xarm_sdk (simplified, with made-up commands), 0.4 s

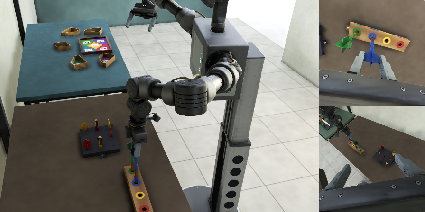R 404 -132 534, 38 69 -61, 87 -49 -1, 110. L 440 403 216, 8 2 -100, -23 97 0, 36. Base. Camera 452 1421 1077, -8 -84 -54, -100 9 2
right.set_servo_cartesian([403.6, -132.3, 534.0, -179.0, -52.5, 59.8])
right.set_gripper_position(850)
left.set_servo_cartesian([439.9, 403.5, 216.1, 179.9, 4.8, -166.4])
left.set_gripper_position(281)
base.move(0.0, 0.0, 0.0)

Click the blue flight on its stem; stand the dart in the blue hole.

right.set_servo_cartesian([403.7, -132.2, 534.0, -179.0, -52.5, 59.8])
left.set_servo_cartesian([440.9, 401.9, 213.8, 180.0, 4.8, -167.9])
left.set_gripper_position(4)
base.move(0.1, 0.0, 0.0)
